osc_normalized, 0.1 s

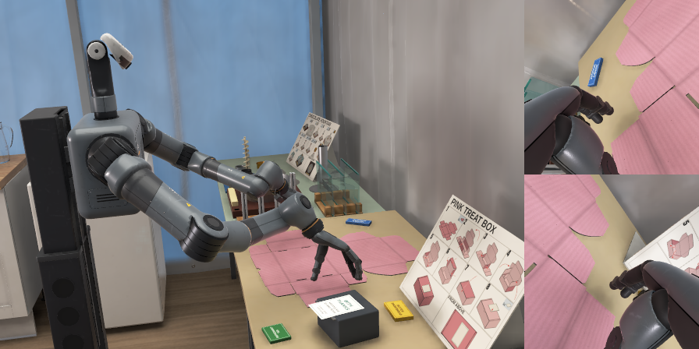R 634 -177 834, -6 -27 -96, 100 -6 -5, 96, tips 17 -13 122, 29 106 123, 6 107 125, -18 107 121. L 601 252 846, -11 26 -96, -98 -21 5, 96, tips 17 13 122, 29 -106 123, 6 -107 125, -18 -107 121. Base. Camera 266 -1598 1562, 12 95 -28, 99 -14 -6

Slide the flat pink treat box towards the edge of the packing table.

[0.006, 0.002, -0.053, 0.000, 0.000, 0.000, -1.00, 0.000, 0.000, 0.000, 0.000, 0.000, 0.000, 0.000, 0.000, 0.000, 0.000, 0.000, 0.000, 0.000, -0.001, -0.052, 0.000, 0.000, 0.000, -1.00, 0.000, 0.000, 0.000, 0.000, 0.000, 0.000, 0.000, 0.000, 0.000, 0.000, 0.000, 0.000, 0.000, 0.000, 0.000]
